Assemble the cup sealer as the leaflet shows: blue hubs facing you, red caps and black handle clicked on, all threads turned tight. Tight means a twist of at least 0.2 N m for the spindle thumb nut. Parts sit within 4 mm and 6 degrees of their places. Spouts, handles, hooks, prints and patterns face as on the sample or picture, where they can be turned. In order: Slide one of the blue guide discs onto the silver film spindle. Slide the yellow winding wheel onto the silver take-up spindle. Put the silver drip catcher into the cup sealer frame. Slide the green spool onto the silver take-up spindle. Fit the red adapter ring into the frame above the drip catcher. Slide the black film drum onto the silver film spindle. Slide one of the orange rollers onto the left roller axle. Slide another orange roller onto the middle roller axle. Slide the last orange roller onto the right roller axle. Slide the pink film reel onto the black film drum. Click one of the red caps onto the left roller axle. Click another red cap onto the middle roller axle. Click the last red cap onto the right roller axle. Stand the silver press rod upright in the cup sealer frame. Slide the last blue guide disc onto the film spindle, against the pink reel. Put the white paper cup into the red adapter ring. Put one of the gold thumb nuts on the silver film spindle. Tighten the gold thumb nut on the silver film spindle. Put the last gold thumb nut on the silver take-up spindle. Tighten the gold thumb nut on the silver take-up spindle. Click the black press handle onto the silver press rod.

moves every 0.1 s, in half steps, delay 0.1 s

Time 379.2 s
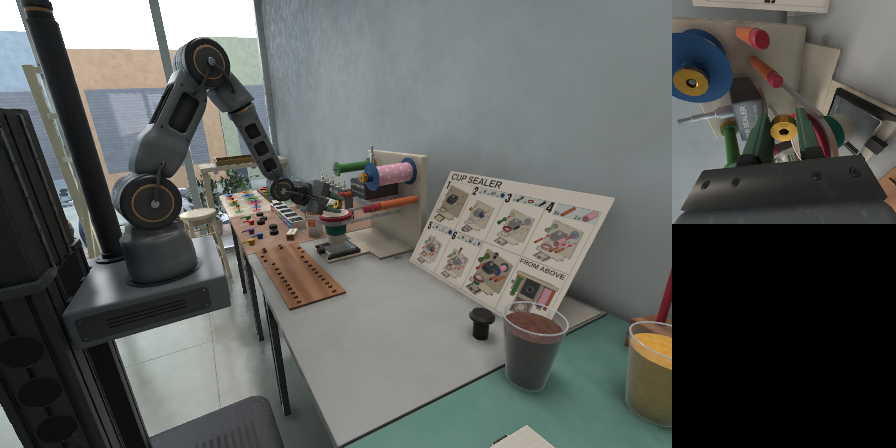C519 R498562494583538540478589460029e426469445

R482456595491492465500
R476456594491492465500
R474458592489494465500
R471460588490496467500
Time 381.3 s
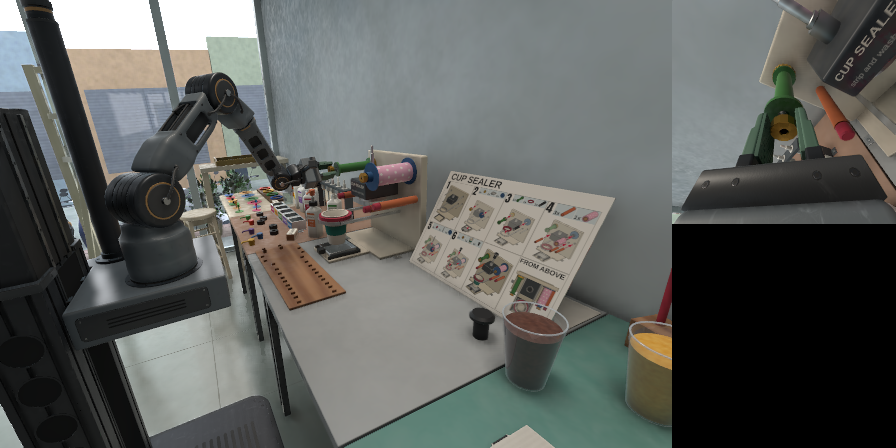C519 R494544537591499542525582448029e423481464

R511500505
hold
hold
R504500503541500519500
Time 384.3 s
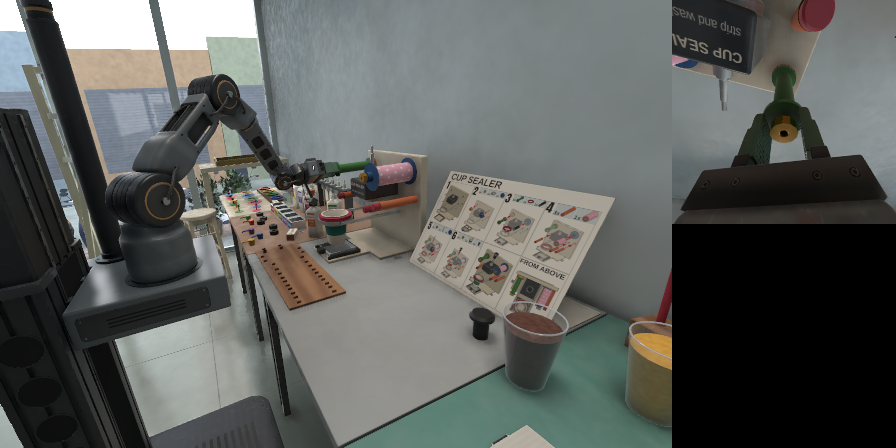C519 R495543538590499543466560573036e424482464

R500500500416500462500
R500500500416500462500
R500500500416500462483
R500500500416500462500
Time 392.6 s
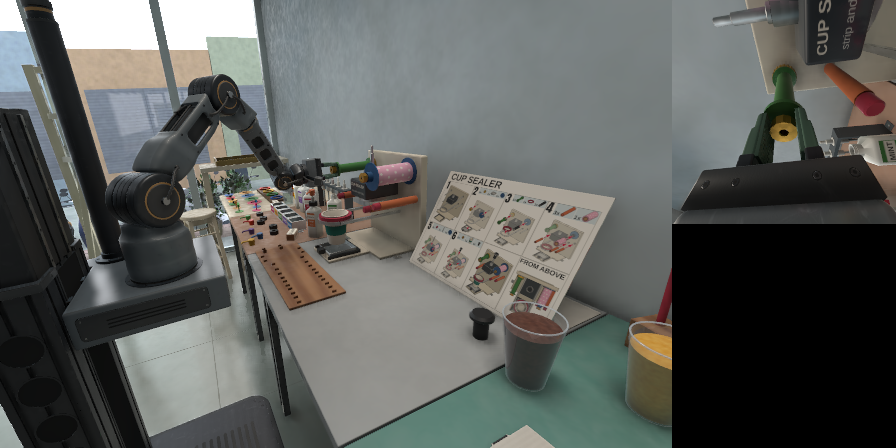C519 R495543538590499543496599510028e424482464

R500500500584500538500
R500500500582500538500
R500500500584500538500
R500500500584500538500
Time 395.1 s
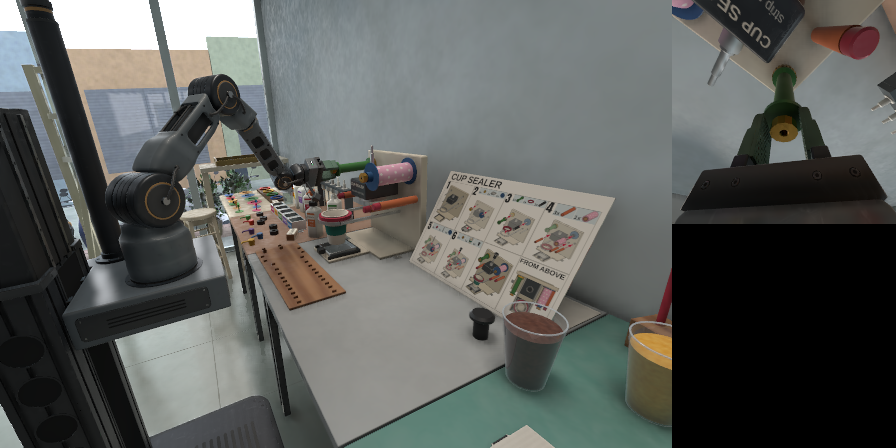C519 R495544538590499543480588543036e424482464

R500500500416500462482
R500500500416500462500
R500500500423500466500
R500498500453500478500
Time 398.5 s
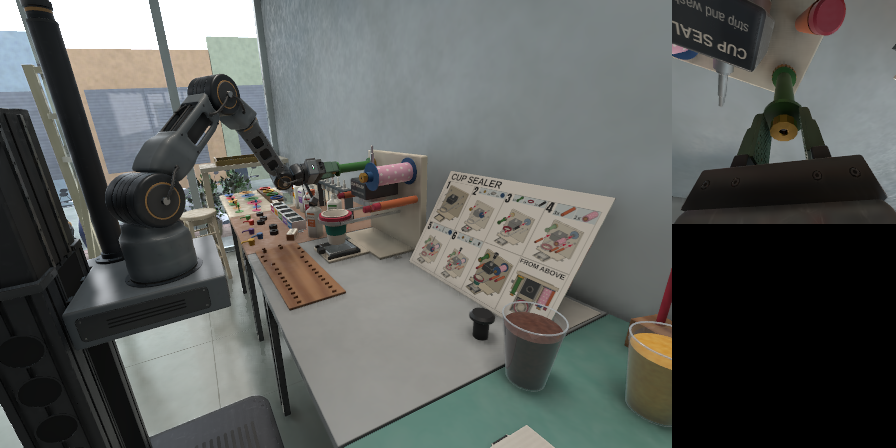C519 R495544538590499543469566568037e424482464

R500500500416500462500
R500500500416500462500
R500500500418500462482
R500500500416500462500
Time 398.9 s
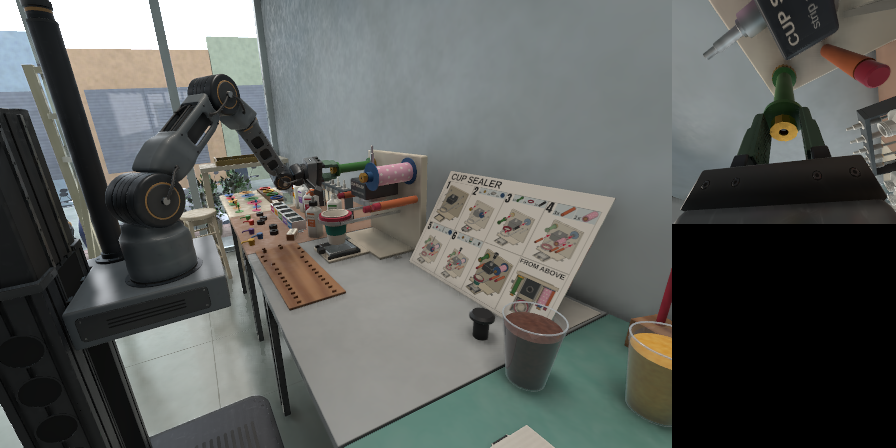C519 R495544538590499543494599514037e424482464

R500500500423500466500
R500498500453500478500
R500500500483500492500
hold
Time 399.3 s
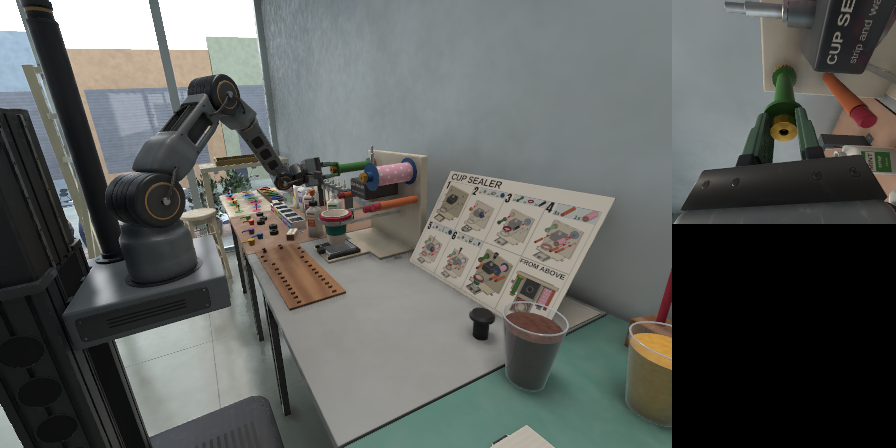C519 R495544538590499543511597477029e424482464

R500500500506500503500
R500500500536500515500
R500500500566500530500
R500500500582500538500
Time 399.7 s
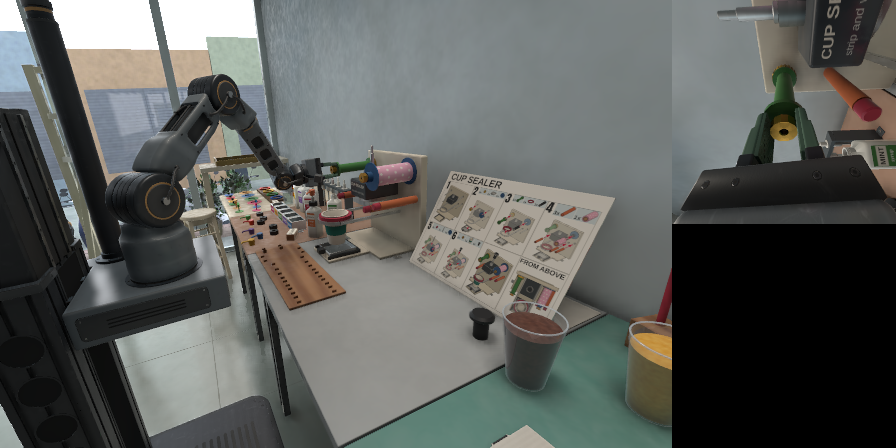C519 R495543538590499543499600503029e424482464

R500500500584500538500
R500500500584500538500
R500500500584500538500
R500500500582500538500
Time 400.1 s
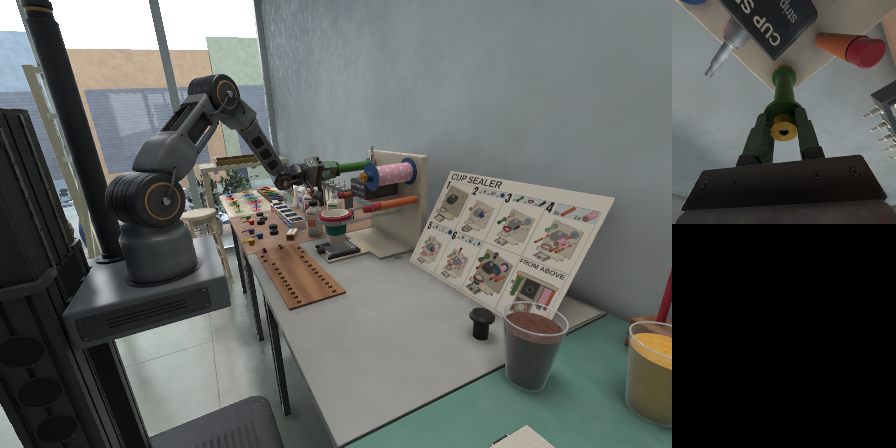C519 R495543538591499542472575561029e424482464

R500500500582500538500
R500500500584500538500
R500500500584500538500
R500500500584500538500
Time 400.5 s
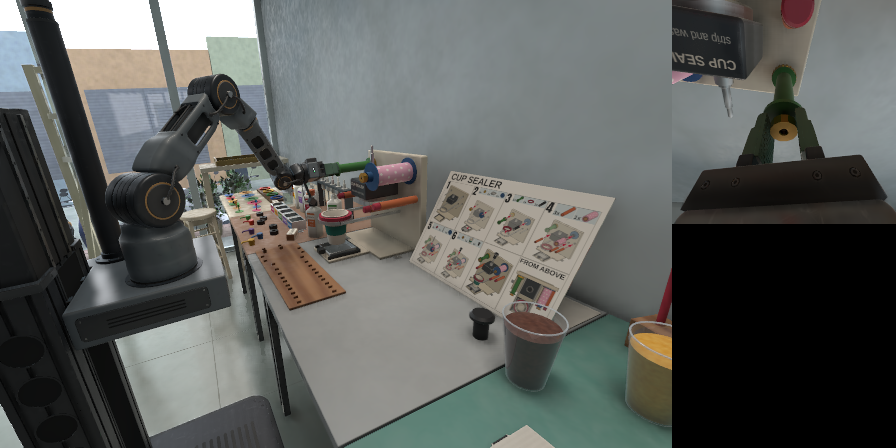C519 R495543538591499542458515590029e424482464

R500500500577500534510
R500500500547500520507
hold
R500500500500500500500
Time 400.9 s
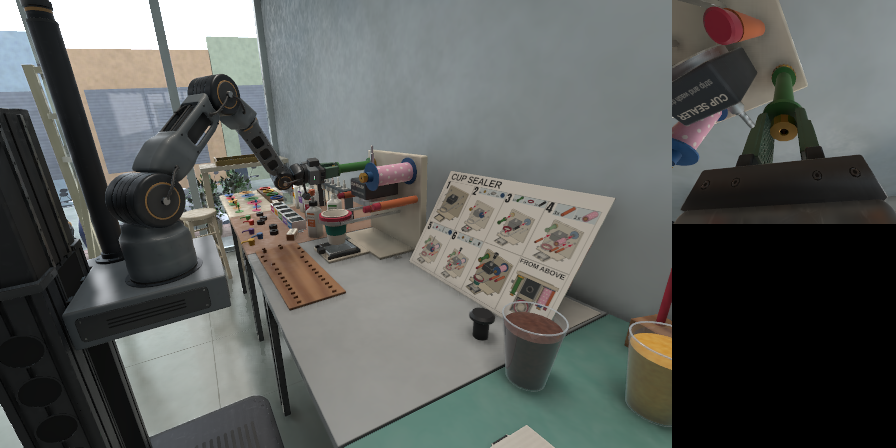C519 R495543538591499542459475588035e424482464

hold
hold
R500500500
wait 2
R500500500466500484500
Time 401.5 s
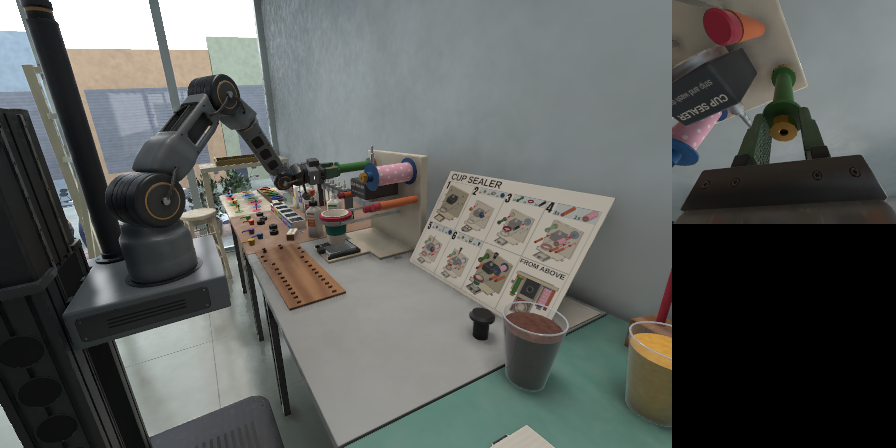C519 R495543538591499542459476588036e424482464

R500500500431500469500
R500500500421500464500
R500500500419500464500
R500500500416500462500
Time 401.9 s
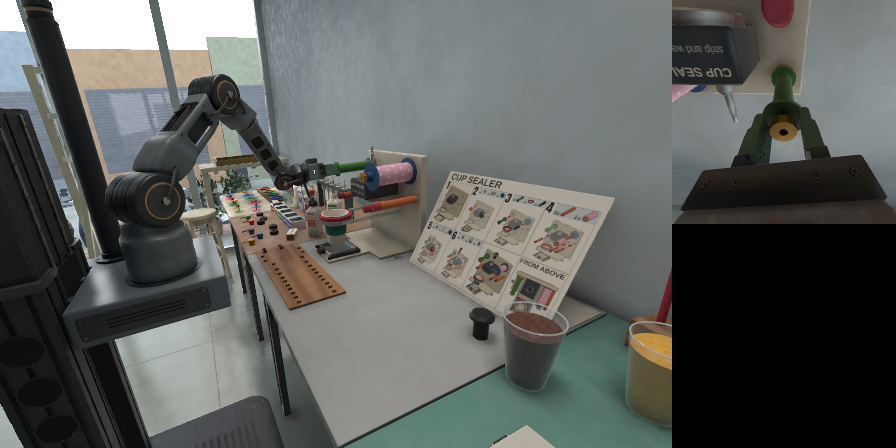C519 R495544538591499543461536584036e424482464

R500500500416500462500
R500500500416500462500
R500500500416500462500
R500498500416500462500
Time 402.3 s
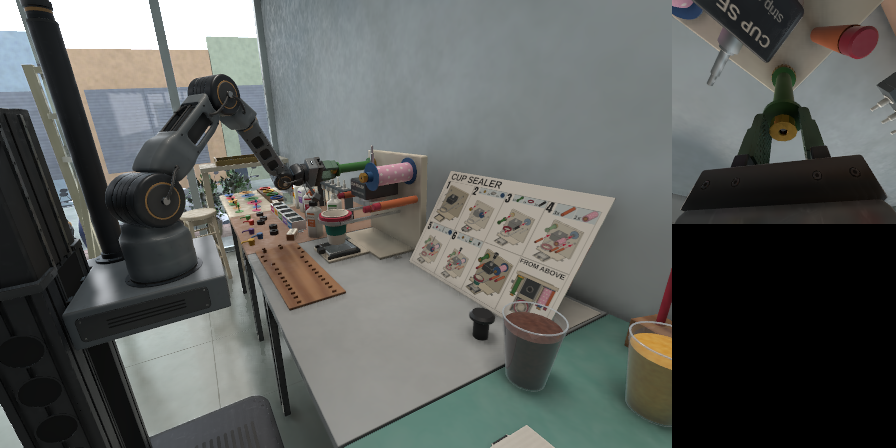C519 R495544538591499543480588543036e424482464

R500500500418500462483
R500500498416500462500
R500500498423500466500
R500498500453500478500
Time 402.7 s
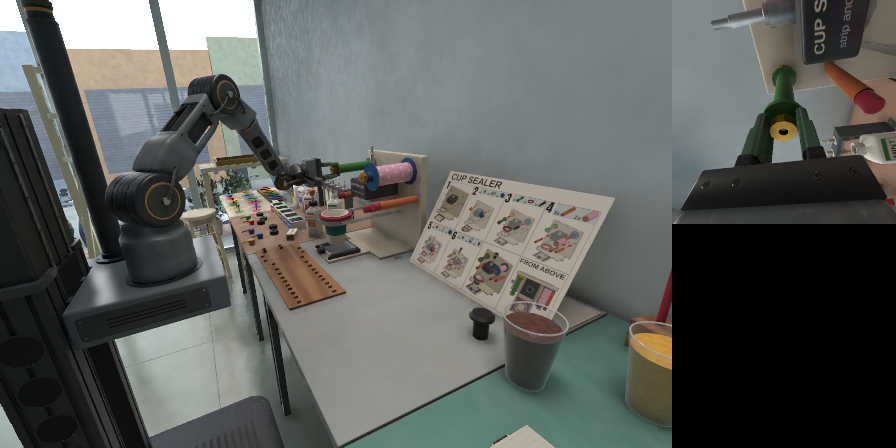C519 R495544538590499543508598484029e424482464

R500500500483500492500
hold
R500500500506500503500
R500500500536500515500
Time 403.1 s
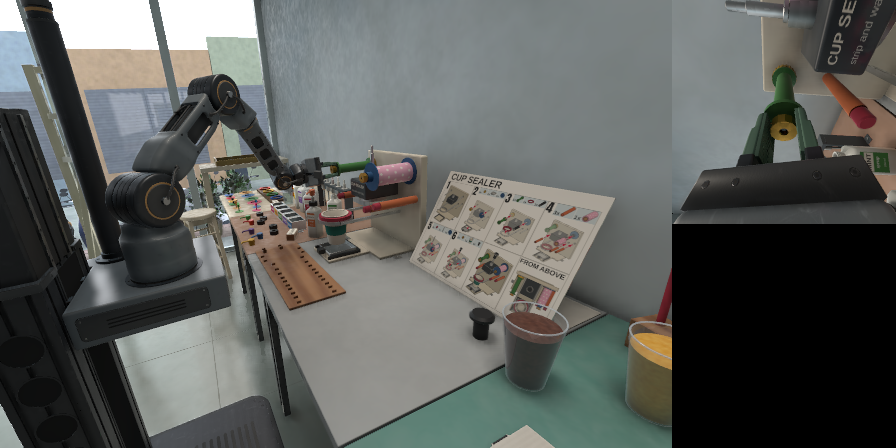C519 R495544538591499542511597479028e424482464

R500500500566500530500
R500500500579500536500
R500500500584500538500
R500500500584500538500
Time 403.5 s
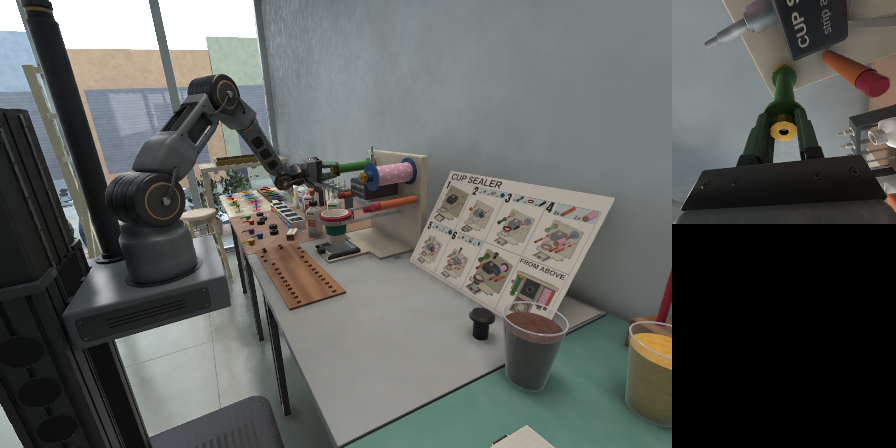C519 R495543538591499542485593534028e424482464

R500500500584500538500
R500500500584500538500
R500500500584500538500
R500500500584500538500
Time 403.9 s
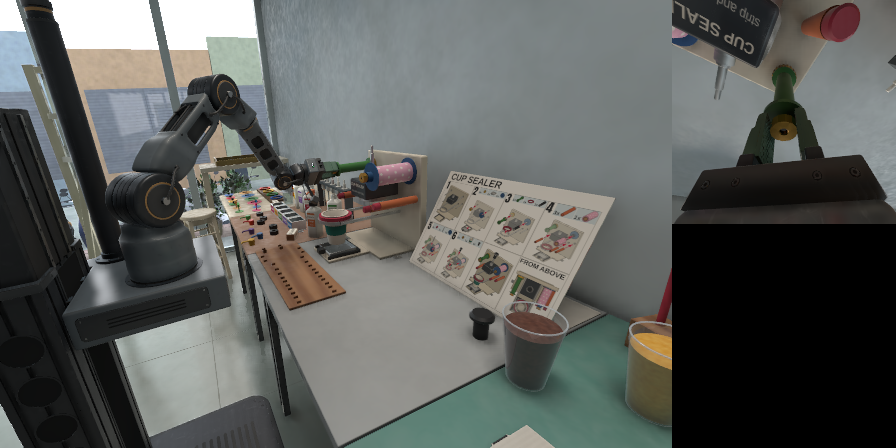C519 R495543538591499542463547580028e424482464

R500500500584500538500
R500500500584500538500
R500500500577500534510
R500500500545500520508
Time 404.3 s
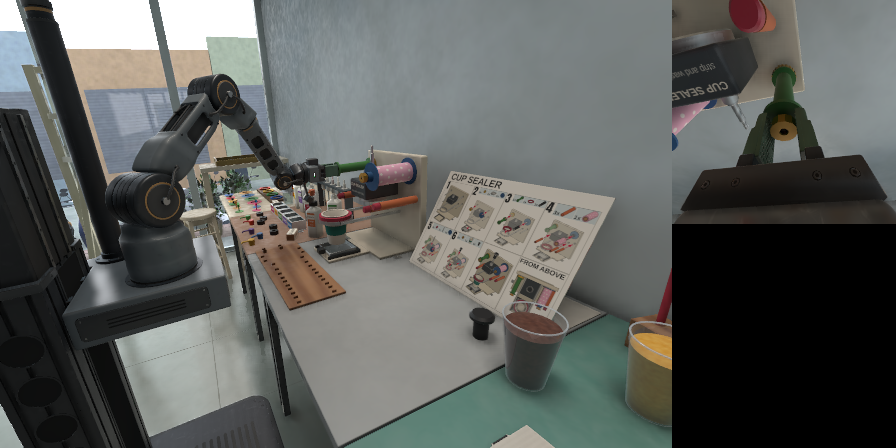C519 R495543537591499542458482589028e424482464

hold
hold
hold
hold
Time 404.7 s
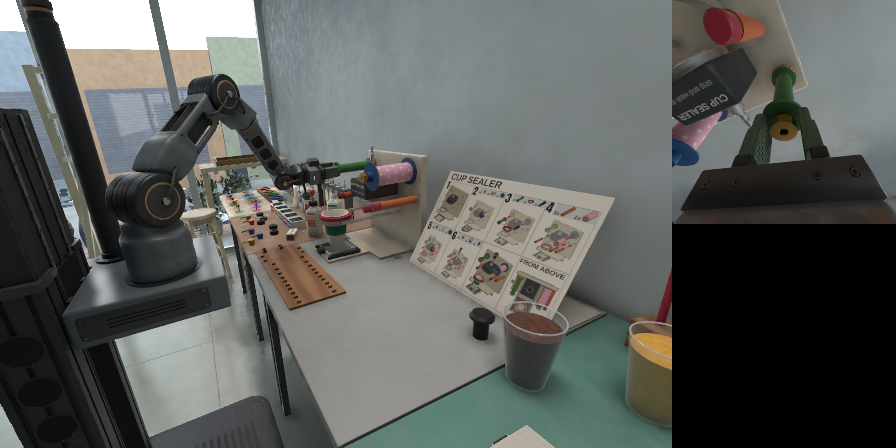C519 R495543538591500543459476588036e424482464

R500500500
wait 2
R500500500468500484500
R500500500433500468500
R500500500419500464500
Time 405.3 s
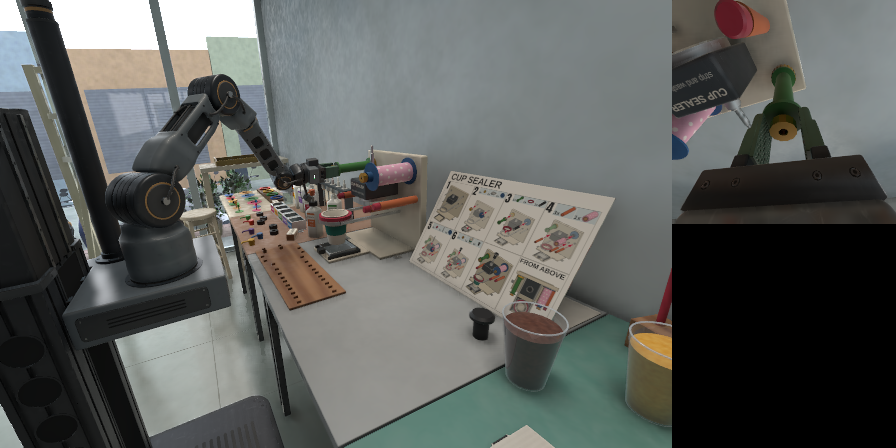C519 R495544538590499543457503590036e424482464

R500500500419500464500
R500500500416500462500
R500500500416500462500
R500500500416500462500
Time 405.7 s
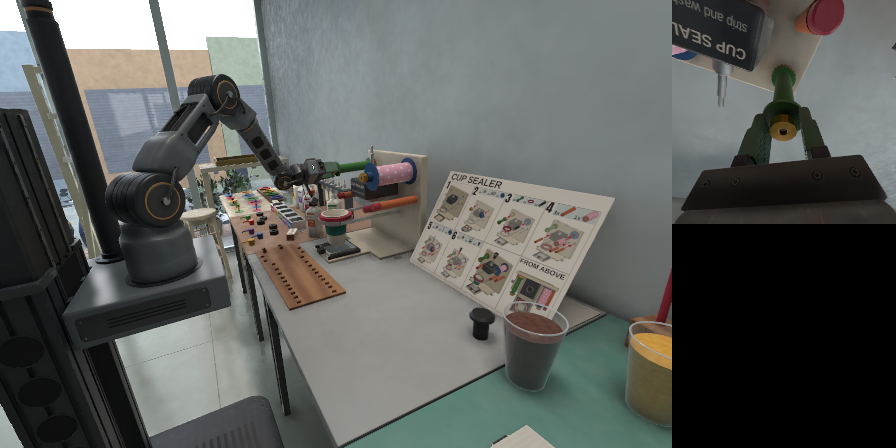C519 R495544538590500543468566568036e424482464

R500500498416500460500
R500500500416500462500
R502500500416500462482
R500498500416500462500
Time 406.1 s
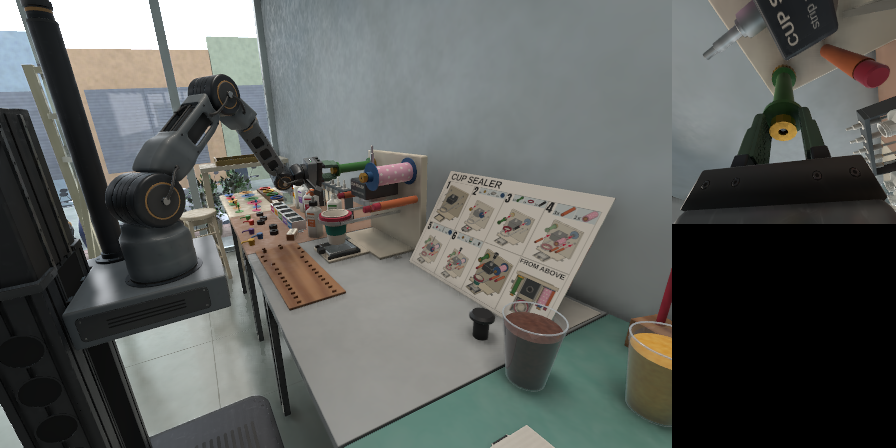C519 R495543538590499543494599514036e424482464

R500500498423500466500
R500500500453500478500
hold
R500500500498500498500
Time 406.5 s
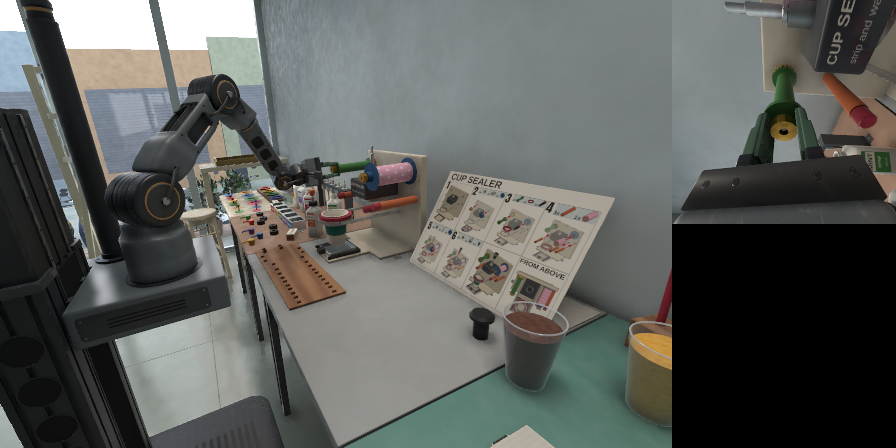C519 R495544538590499543512597477028e424482464

R500500500504500503500
R500500500536500515500
R500500500568500529500
R500500500581500536500
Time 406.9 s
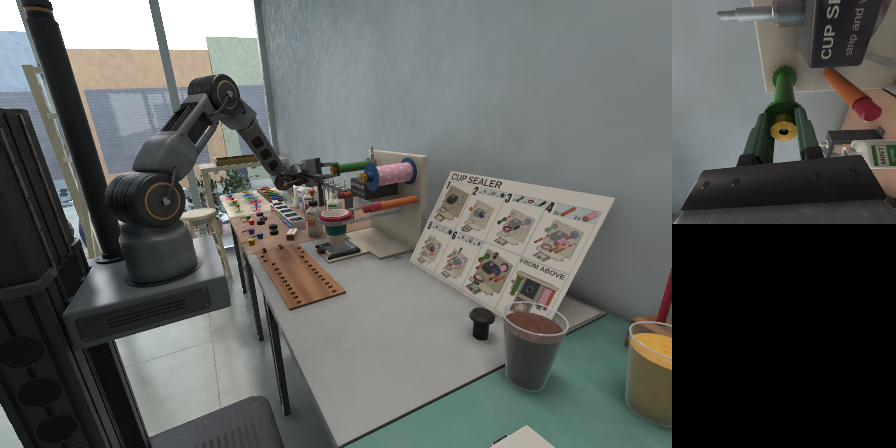C519 R495544538590499543499600503028e424482464

R500500500584500538500
R500500500584500538500
R500500500584500538500
R500500500584500538500
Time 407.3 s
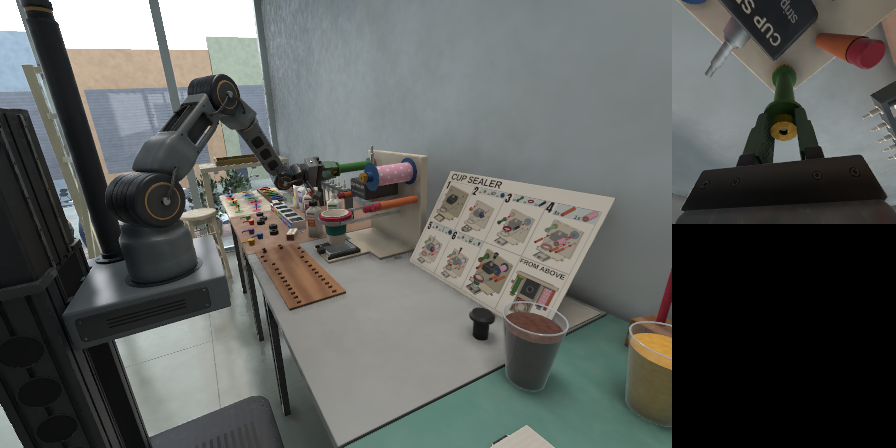C519 R495543538591499542475580554028e424482464

R500500500584500538500
R500500500584500538500
R500500500584500538500
R500500500584500538500
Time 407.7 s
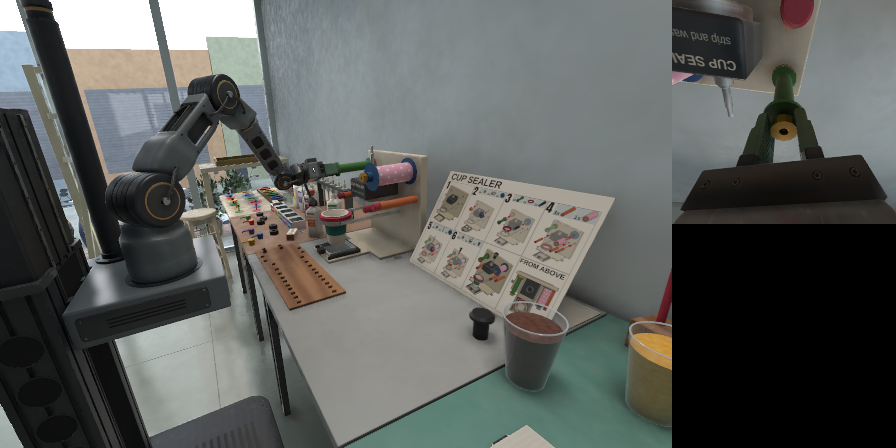C519 R495543538591499542458514590028e424482464

R500500500577500534510
R500500500547500520508
hold
R500500500500500500500
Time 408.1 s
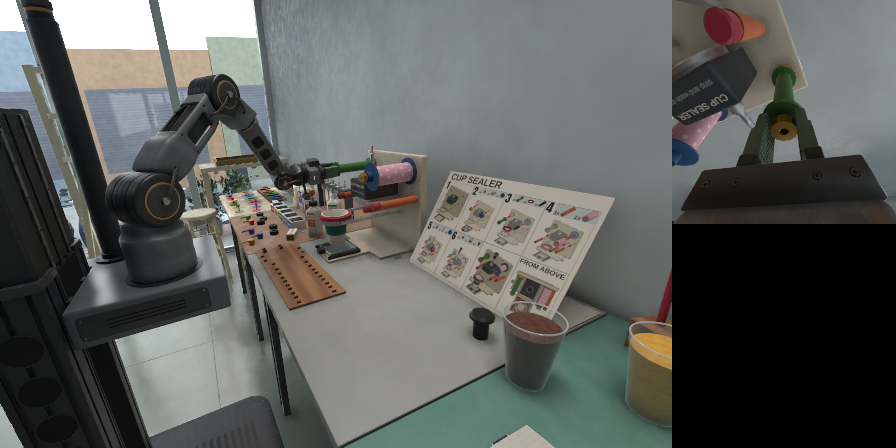C519 R495543537591499542459475588028e424482464

hold
hold
hold
hold
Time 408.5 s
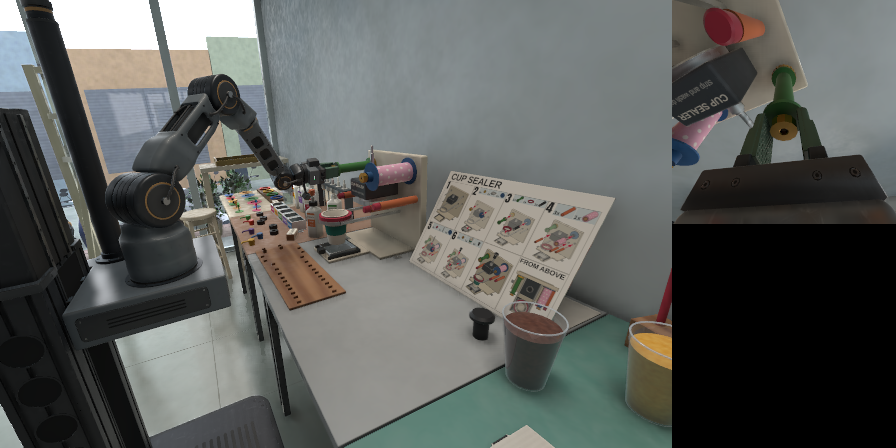C519 R495544538591499542459476588036e424482464

hold
R500500500466500484500
R500500500431500469500
R500500500421500464500
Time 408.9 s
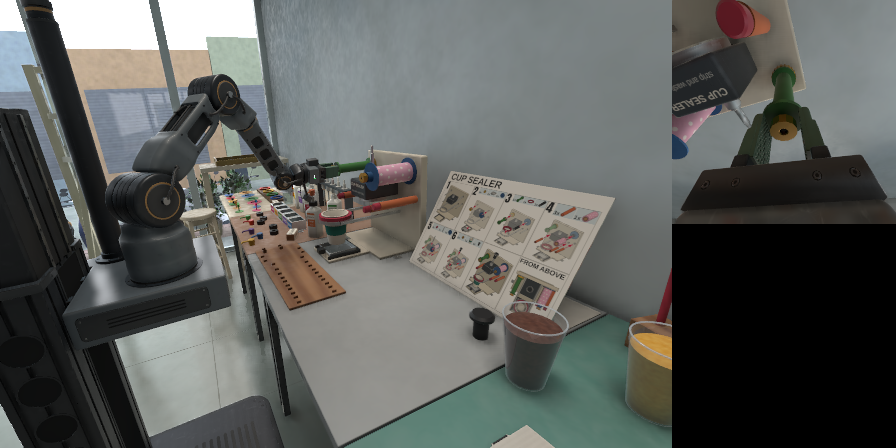C519 R495544538591499542458503590036e424482464

R500500500418500462500
R500500500416500462500
R500500500416500462500
R500498500416500462500
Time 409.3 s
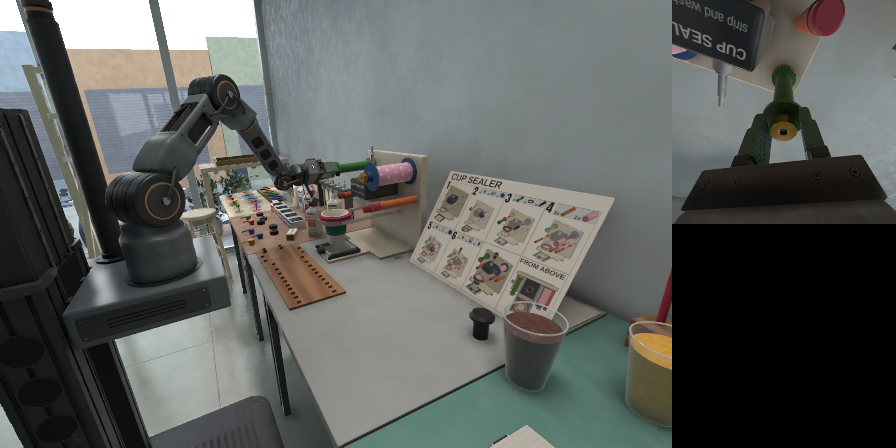C519 R495544538590499543468566568036e424482464

R500500500416500462500
R500500500416500462500
R500500500416500462482
R500500500416500462500
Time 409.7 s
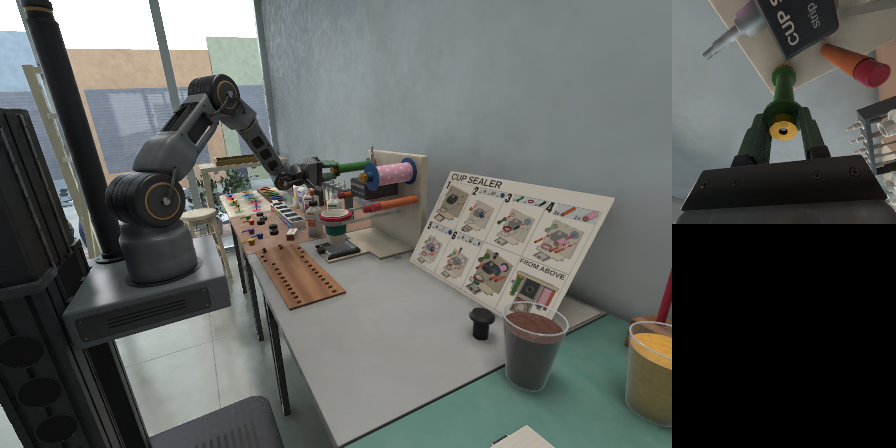C519 R495544538590499543494599514036e424482464

R500500500423500466500
R500500500453500478500
hold
R500500500498500498500
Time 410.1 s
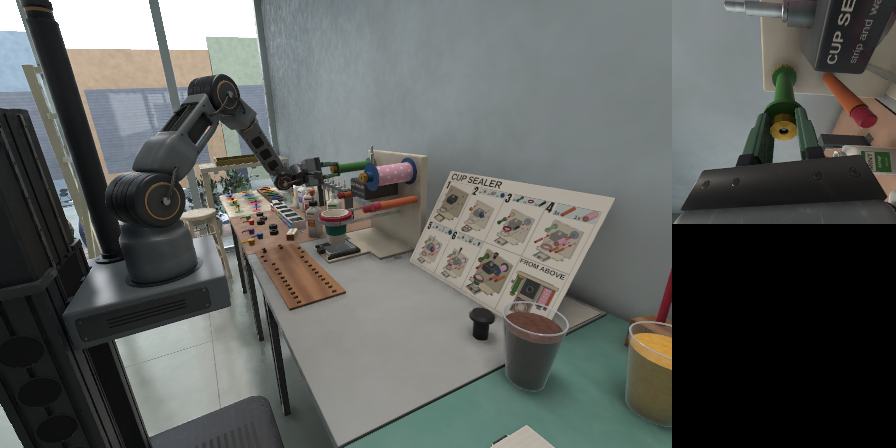C519 R495544538590499543512597477029e424482464

R500500500506500503500
R500500500536500515500
R500500500566500530500
R500500500579500536500
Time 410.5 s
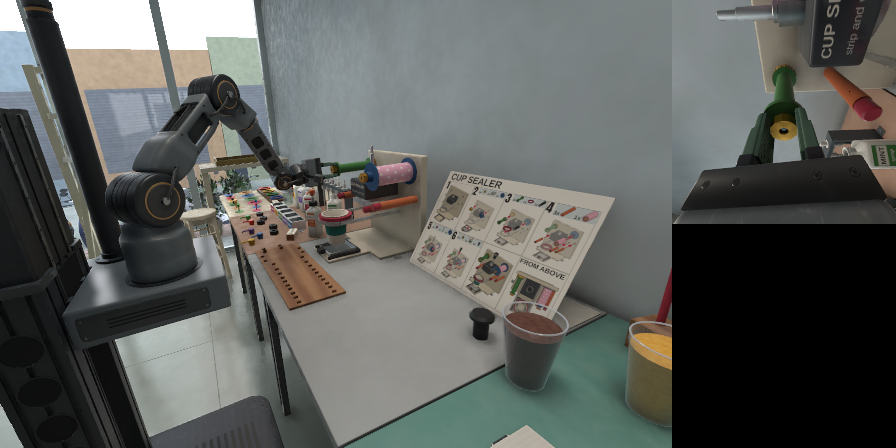C519 R495543538590499543499600503029e424482464

R500500500582500538500
R500500500584500538500
R500500500577500534500
R500500500549500522500
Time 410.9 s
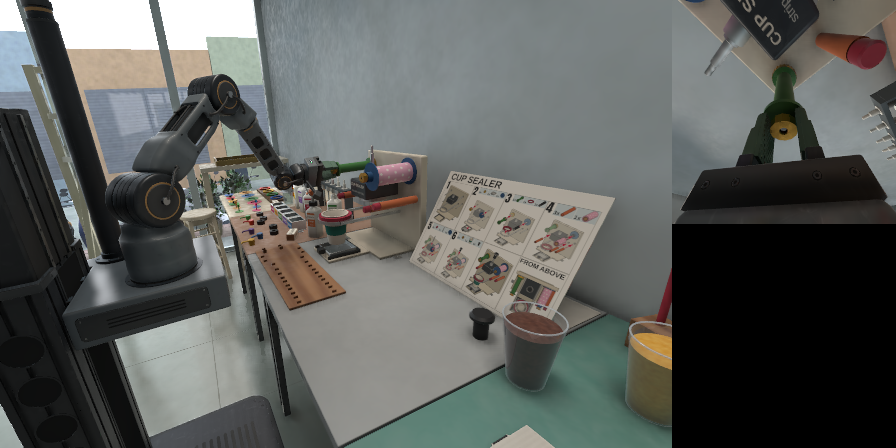C519 R495543538590499543473577558029e424482464

hold
hold
hold
R500500500519500510500
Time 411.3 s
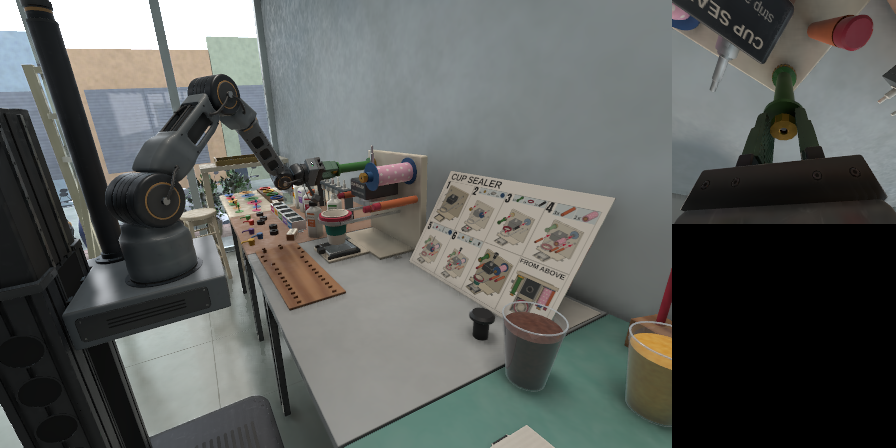C519 R495543538591499543471572563029e424482464

R500500500534500516500
R500500500526500513500
hold
hold
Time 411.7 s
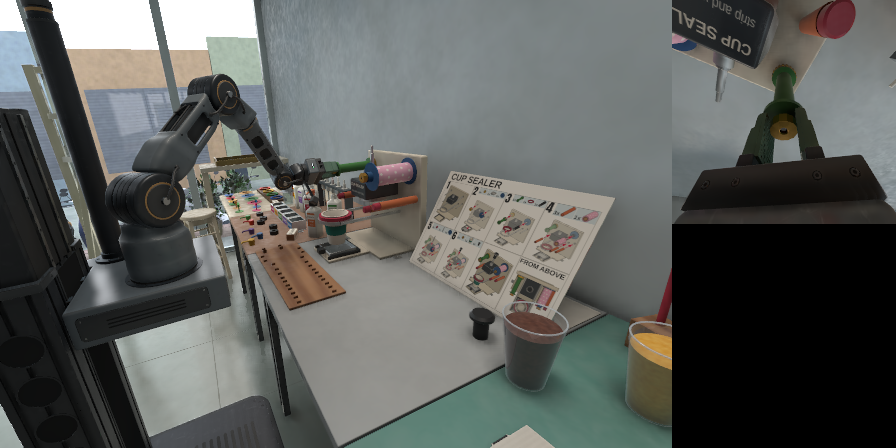C519 R495543538591500542466558574029e424482464

R500500500519500508500
R500500500534500514500
R500502500524500511500
hold
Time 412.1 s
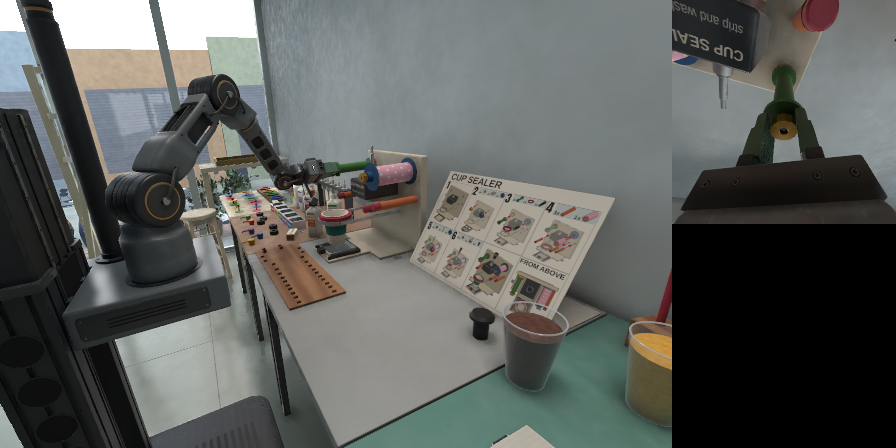C519 R495543538591499542462545581028e424482464

hold
R500500500504500501510
hold
hold
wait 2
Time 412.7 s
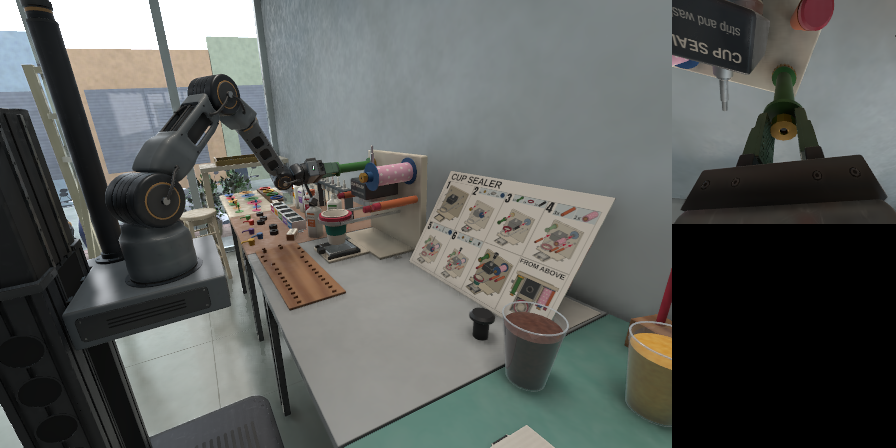C519 R495543538591499542462544582037e424482464

R500500500
hold
hold
R489500495
R478500489
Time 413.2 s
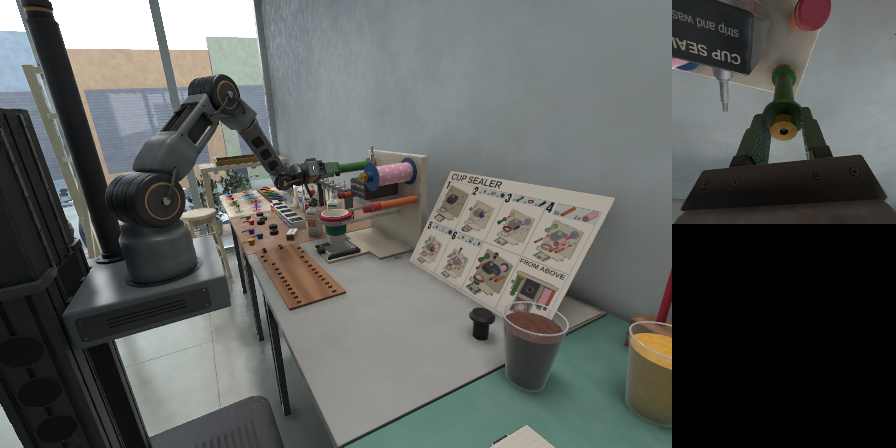C519 R495544538591499542462543582038e423481464

R467496482498500500500
R464496474492500501523
R475492461482500502500
R488486451472500502500
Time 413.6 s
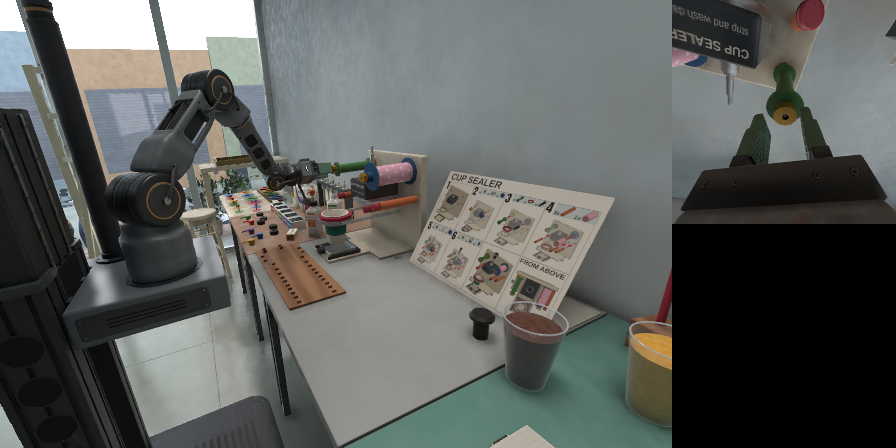C519 R488543533590502543462546580038e419476460

R497484448466498502500
R501486447464498505500
R503488445462498505500
R503490445462496503500
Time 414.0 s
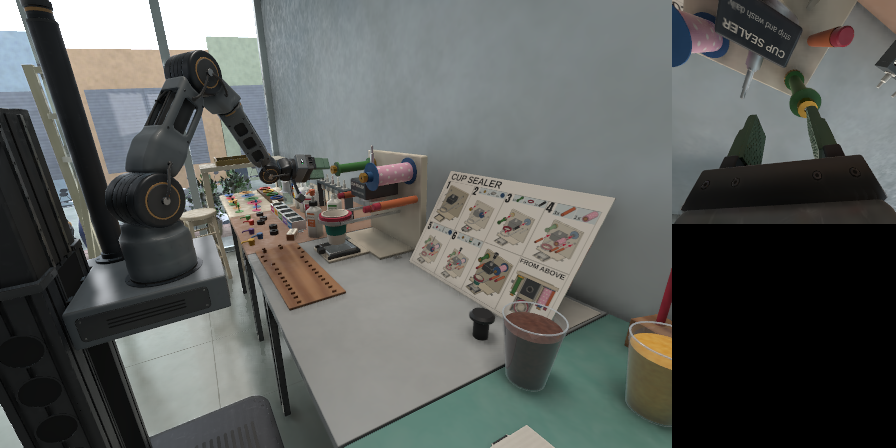C519 R488540521590514542460564565061e416467449

R503490445464494503500
R503494447464492505500
R503496447464490505500
R505496449464490505500
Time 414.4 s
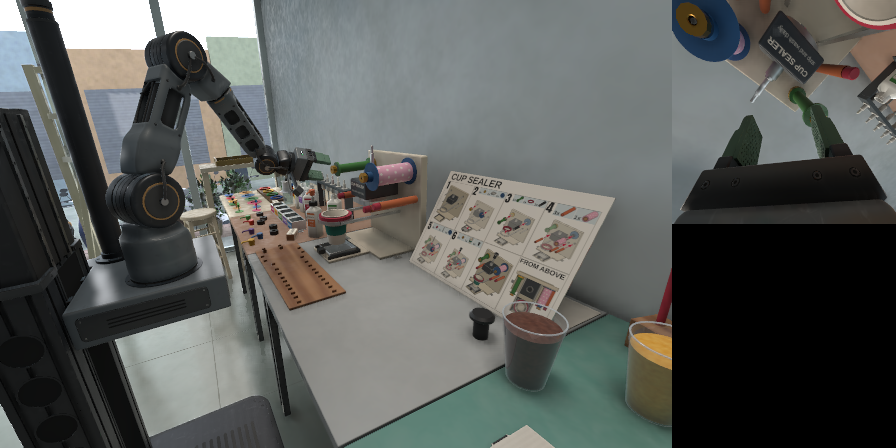C519 R488538509587528541455579542061e413461438

R508496451466488504500
R510498450467488506500
R518498451467486506500
R524498454466484504500
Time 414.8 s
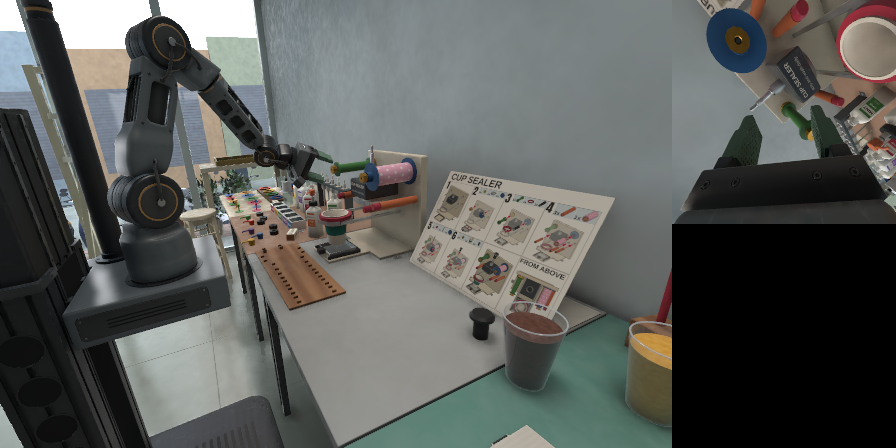C519 R490537498582541539450585516061e410458428

R537500455466482504500
R548502453469482506500
R562508448469482508500
R569514439469482508500
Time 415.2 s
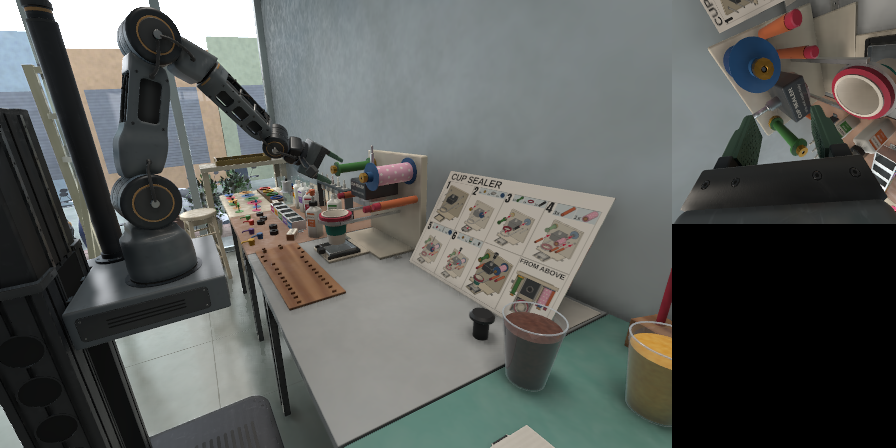C519 R500537487575554538446583487061e412458424

R567524429471482510500
R558532422471482512500
R541534430477484509500
R529532442483486506500
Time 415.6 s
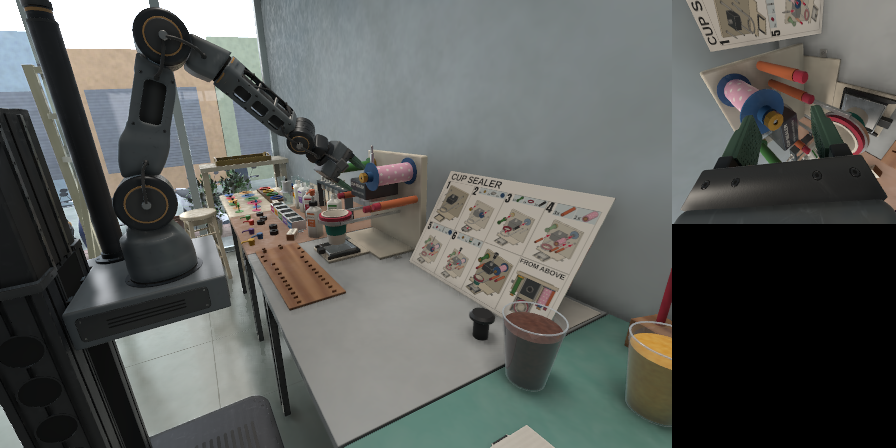C519 R514543472565568534444573462061e420460423

R525530444485486506500
R532536435483482506500
R543540424476476505500
R550544419474474501500
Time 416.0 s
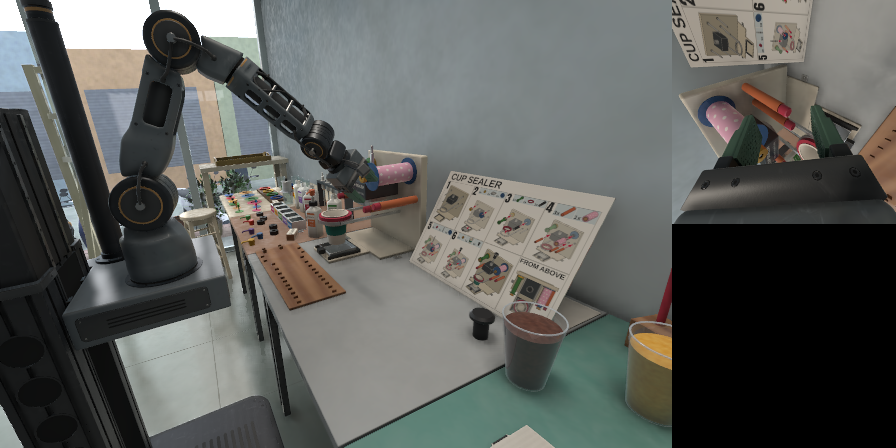C519 R519549460559574533446566448061e425461422

R556542420475474497500
R562538421475474493500
R565536423474474489500
R565536423476474489500
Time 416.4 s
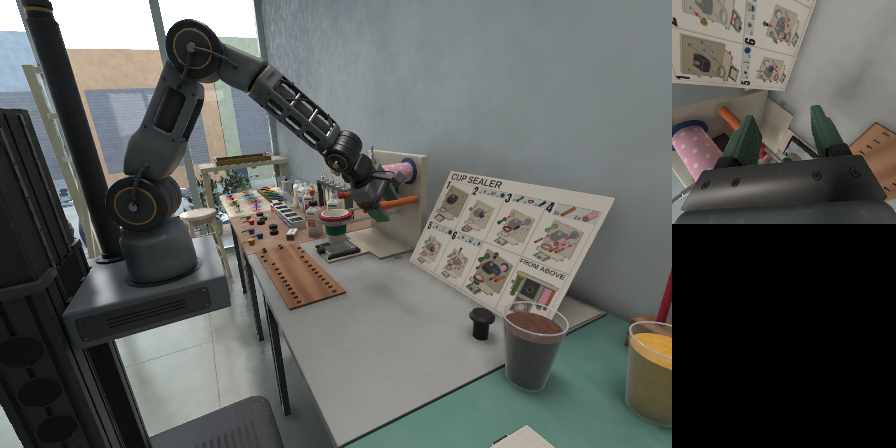C519 R534559440554580528462553424061e441469417

R565536425476474489500
R565536423474476487500
R562538421474476485500
R560540420474476485500
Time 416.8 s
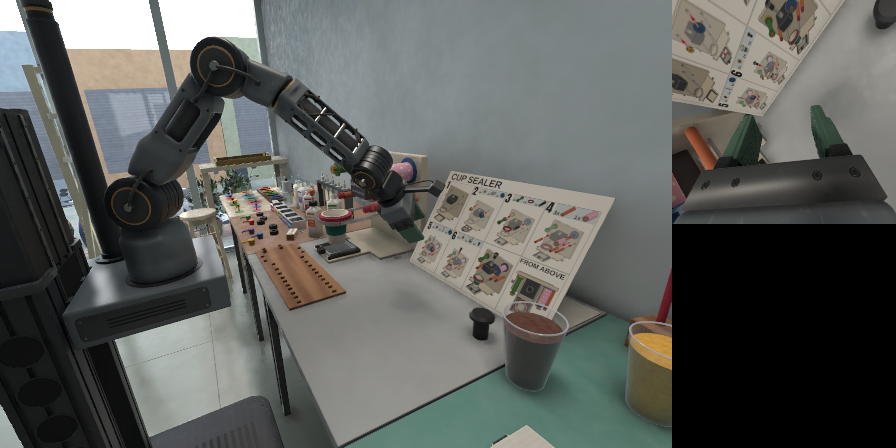C519 R548568423556580524483540410061e453479410

R558540420472478487500
R554544418472480487500
R548546419472480487500
R542546422474480489500
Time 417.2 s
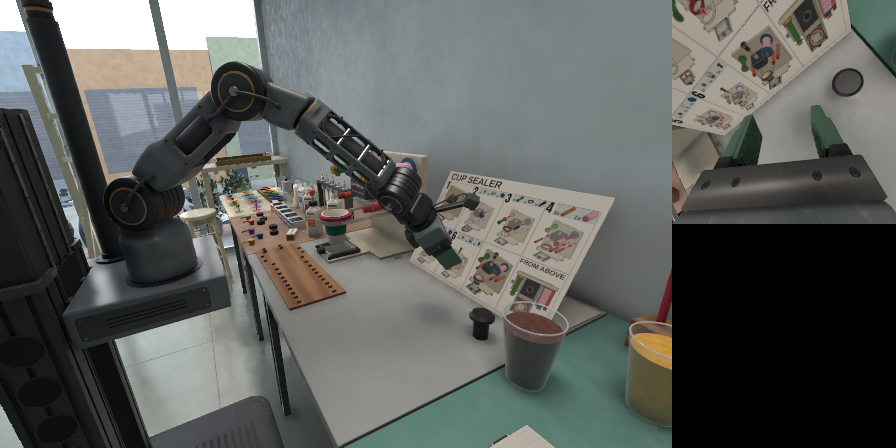C519 R560577405559578518502521402061e462491403

R539546428474482489500
R531544442479486491500
R523538457485490494500
R515528476490494497500
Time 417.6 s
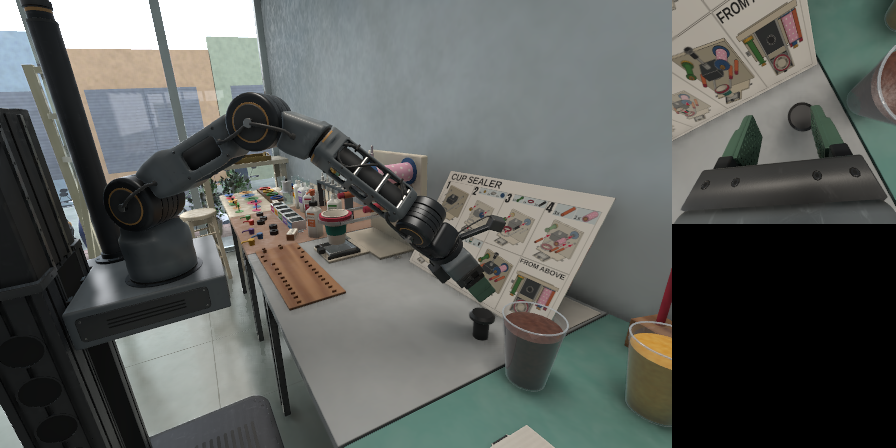C519 R568588390563577513516504401061e467503397

R509518489494496499500
R505510495
hold
hold
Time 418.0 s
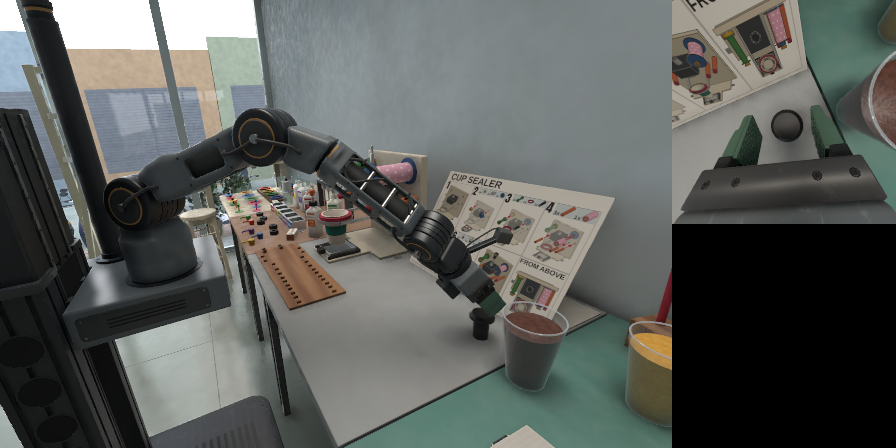C519 R569591387563577512518500402061e468506396

hold
hold
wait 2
R500510502
R501522504
